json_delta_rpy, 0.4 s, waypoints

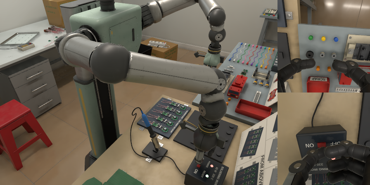R 605 -204 95, 0 -1 -100, 2 100 -1, 0, tips 0 -1 145, 23 11 108, 0 13 109, -23 11 109. L 465 286 135, 1 0 -100, 3 100 0, 27, tips 0 23 129, 23 -101 131, 0 -22 131, -23 -101 131. Base. Camera 698 -694 711, -48 67 -57, 83 56 -4

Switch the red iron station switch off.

{"right": {"position": {"x": 0.4, "y": 2.0, "z": -17.0}, "rotation": {"roll": 0.1, "pitch": -0.1, "yaw": 0.1}, "thumb": {"thumb_x": 0.0, "thumb_y": 1.1, "thumb_z": 0.1}, "index": {"index_x": 0.0, "index_y": 0.1, "index_z": -0.1}, "middle": {"middle_x": 0.0, "middle_y": -1.1, "middle_z": -1.0}, "ring": {"ring_x": 0.0, "ring_y": 0.3, "ring_z": -0.1}}, "left": {"position": {"x": -0.2, "y": 0.0, "z": 0.1}, "thumb": {"thumb_x": 0.0, "thumb_y": -0.1, "thumb_z": 0.1}, "index": {"index_x": 0.0, "index_y": -2.0, "index_z": -1.6}, "middle": {"middle_x": 0.0, "middle_y": -0.9, "middle_z": -0.4}, "ring": {"ring_x": 0.0, "ring_y": -2.9, "ring_z": -2.9}}, "base": {"forward": 0.1, "left": 0.0, "turn_left": 0.0}}
